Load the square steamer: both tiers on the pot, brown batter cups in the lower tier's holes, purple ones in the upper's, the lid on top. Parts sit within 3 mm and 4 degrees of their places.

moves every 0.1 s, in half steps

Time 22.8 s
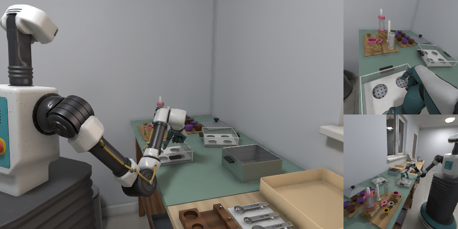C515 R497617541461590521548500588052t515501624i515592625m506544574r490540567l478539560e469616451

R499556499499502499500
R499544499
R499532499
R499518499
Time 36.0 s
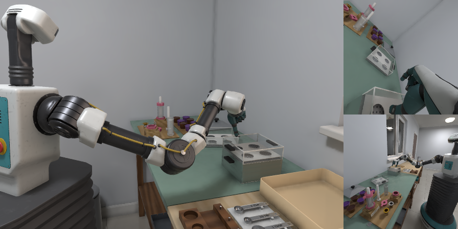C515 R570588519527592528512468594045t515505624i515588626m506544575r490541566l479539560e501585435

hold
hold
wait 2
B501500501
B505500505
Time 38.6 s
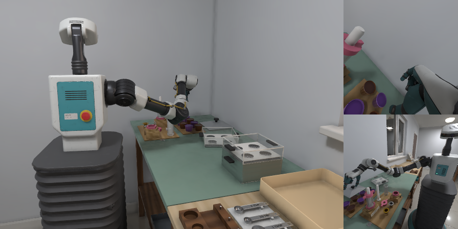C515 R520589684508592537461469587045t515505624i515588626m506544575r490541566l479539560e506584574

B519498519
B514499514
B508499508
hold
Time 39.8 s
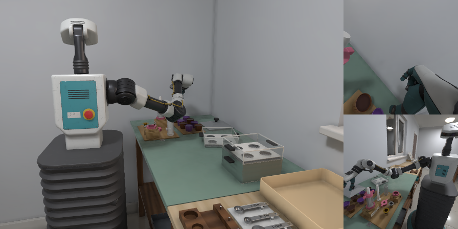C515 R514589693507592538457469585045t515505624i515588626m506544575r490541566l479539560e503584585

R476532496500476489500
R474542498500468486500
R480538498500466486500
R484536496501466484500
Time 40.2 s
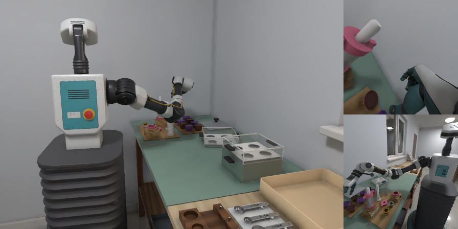C515 R510597693508592539437474573045t515505624i515588626m506544575r490541566l479539560e501586586

R489536495500466483500
R493538496498466484500
R494540497498466484500
R494542497498468484500
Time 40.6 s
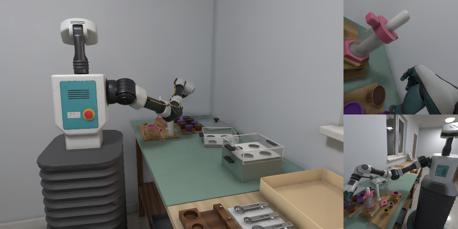C515 R509606693508591540419483556045t515505624i515588626m506544575r490541566l479539560e498585589

R496544496500470486500
R496540496501480490500
R497530497500490494500
R498516496
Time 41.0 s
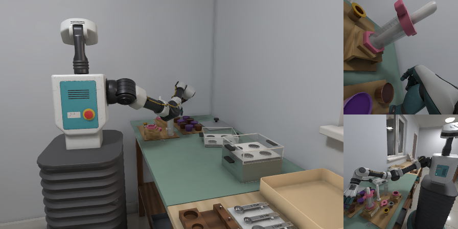C515 R508614693509591541412488546045t515505624i515588626m506544575r490541566l479539560e495585592

R498502496
hold
hold
hold
R500516492t500502500i500498500
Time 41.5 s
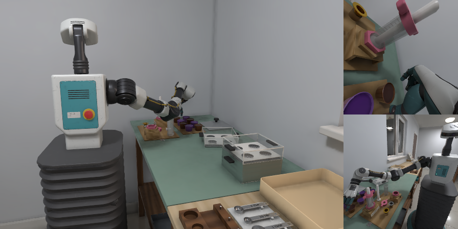C515 R508615693509591541412488546045t515505624i515588626m506544575r490541566l479539560e495586592

R500534486t500508500i500493500m500500498r500500498l500500499
R500538489t500503500i500498500m500500499r500499500l501500500
R498528493t500509500i500492500m500500498r500500498l500500499
R497514497t500498500i500502500m500500501r500500501l500500501
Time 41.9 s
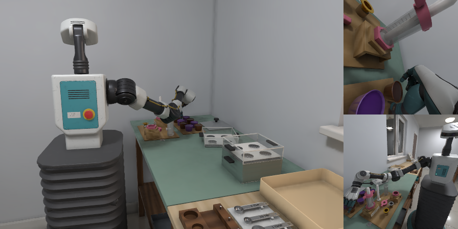C515 R509622691509591541412488546037t515511625i515583626m506544573r490540565l479539559e496588590

hold
hold
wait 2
Rt500505500i500496500
hold
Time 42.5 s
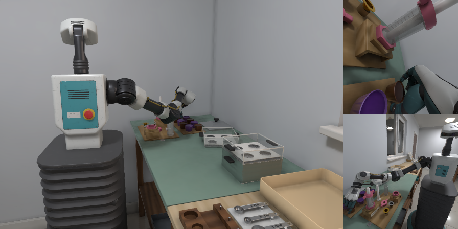C515 R508623691509591541412488546039t515510625i515584626m506544574r490540566l479539560e495589590

Ri500496500
Rt500503500i500496500
Rt500503500i500495500
Rt500503500i500495500
Rt500499500i500499500
Rt500504499i500496499m500500499r500500499l500500499
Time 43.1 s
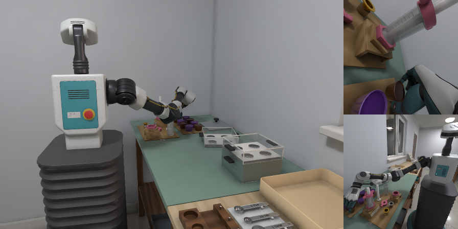C515 R508623691509591541412488546032t515514625i515578626m506544574r490540566l479539560e495589590

R498496496t500509499i500492499m500500497r500500497l501500497
hold
R498480496t501510499i501491499m500500497r500500497l501500497
R498452496500502500500m500500497r500500497l501500497
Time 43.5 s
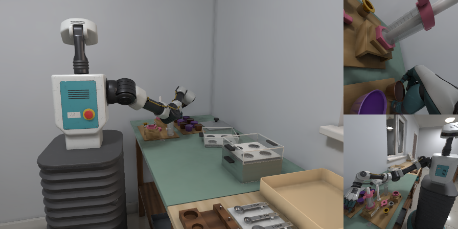C515 R509621691509591541412488546030t515516624i515577625m506544570r490540563l479539556e496589590

R510426496501510499500m500500497
R529414489501524499500t500509499m500500497r500500497l500500498
R546420483501536501500
R557432477501540501500m500500497r499500497l500500498
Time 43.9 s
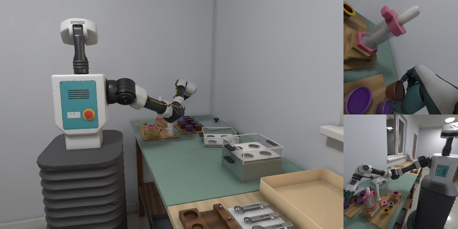C515 R516606689516591539422488561030t515516624i515577625m506544567r491540559l479539554e501586586

R560444475500540500500
R557452475500540500500m500500497r500501498l500501498
R556456473500540500500
R553458473500540500500
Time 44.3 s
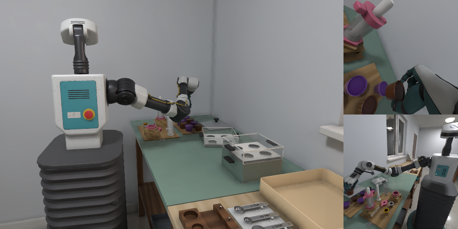C515 R528597684526591533442488580030t515516624i515577625m506544564r490541557l479540552e508583579

R549458472501540499500m500501499r499501499l500501499
R546460472501540499500
R545460471500540500500
R543462469500540500500r500502499l500501500
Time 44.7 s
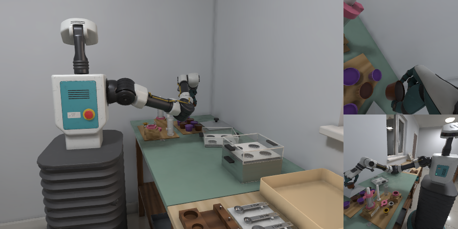C515 R538590679534591525466487593030t515516624i515577625m506545563r490542556l478541551e513580574

R539464468500540500500
R539464468500540500500
R537464467500542500500
R536462465499542499500
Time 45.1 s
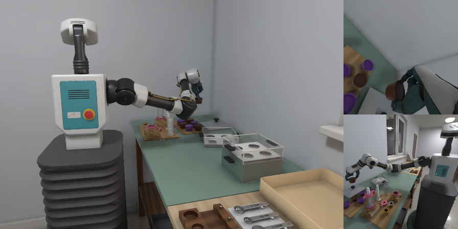C515 R547583672540591514494487599030t515516624i515577625m506545563r490543556l478542551e516577571

R534462464499540499500
R533462462500540500500
R534464461500540500500
R533462460500540500500
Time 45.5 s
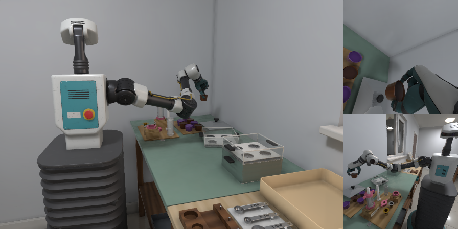C515 R554577665542591502522488597030t515516624i515577625m506545563r490543556l478542551e517575571

R532462458499540499500
R531462455499540499500
R531460453499540499500
R531460450501540499500
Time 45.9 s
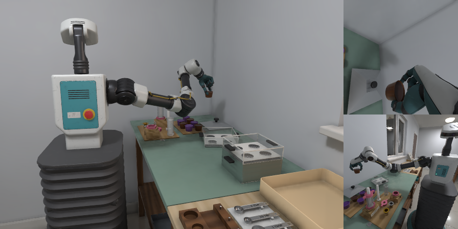C515 R561570656541591490547488587030t515516624i515577625m506545563r490543556l478542551e515574575

R530458446501540499500
R530456440499540499500
R530454437499540499500
R529452431499540499500
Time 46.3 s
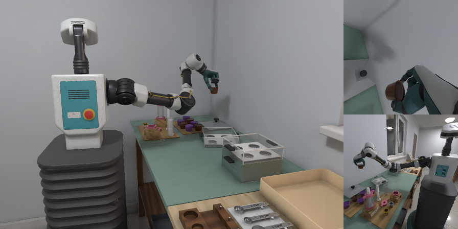C515 R567562644537591480570487571030t515516624i515577625m506545563r490543556l478542551e514572577

R528452427500538500500
R525454427500532500500
R517464444500522500500
R506480470
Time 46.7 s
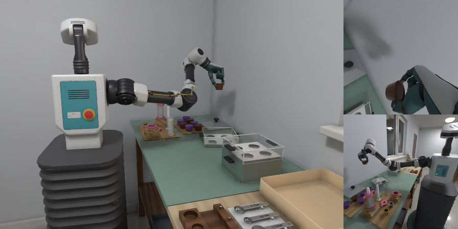C515 R572554632532591473582488556030t515516624i515577625m506545563r490543556l478542551e517567576

R500492492499504499500
hold
hold
hold
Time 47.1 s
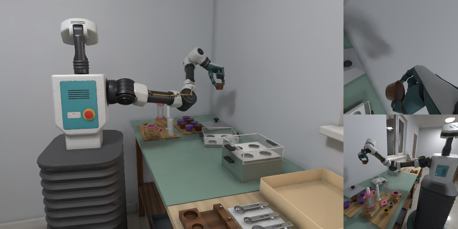C515 R572554632532590472583487555030t515516624i515577625m506545563r490543556l478542551e516567576

hold
B501501493
B503503482
B505505469
